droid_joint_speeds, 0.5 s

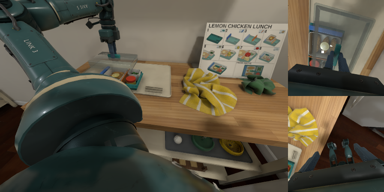R joints 141 9 -110 73 -40 98 -122, 416 -18 247, 0 0 -100, 0 -100 0, 110. L joints 41 124 -38 88 -66 98 -65, 222 623 136, -1 1 -100, 69 73 0, 15. Torso joints 267. Base. Head 58 42. Camera 74 71 321, 39 63 -67, 85 -53 0

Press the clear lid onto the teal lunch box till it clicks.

[0.00, 0.00, 0.00, 0.00, 0.00, 0.00, 0.00, 0.00, 0.17, 0.16, -0.09, 0.54, 0.11, -0.12, 0.34, 0.94, 0.000, 0.000, 0.000, 0.000, 0.00, 0.00]
